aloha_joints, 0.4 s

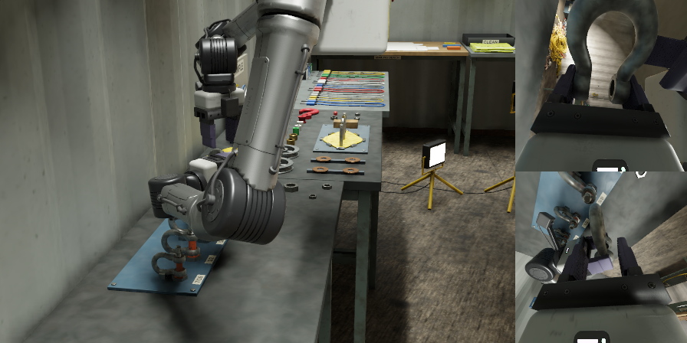R joints 54 28 -96 135 51 -97 149, 246 -63 248, 0 0 -100, -67 -74 0, 49. L joints 9 24 -56 95 114 -71 -10, 209 -30 181, -56 -83 0, 0 0 100, 69. Torso joints 761. Base. Camera -77 1221 597, 18 -94 -31, -98 -18 -2
[0.150, 0.413, -0.977, 1.663, 1.987, -1.242, -0.176, 0.74, 0.942, 0.486, -1.679, 2.364, 0.890, -1.687, 2.606, 0.52, 0.761, 0.000, 0.000, 0.000]

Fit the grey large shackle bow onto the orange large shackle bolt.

[0.150, 0.412, -0.977, 1.664, 1.988, -1.243, -0.182, 0.63, 0.878, 0.486, -1.723, 2.268, 0.794, -1.617, 2.563, 0.52, 0.761, 0.000, 0.000, 0.000]
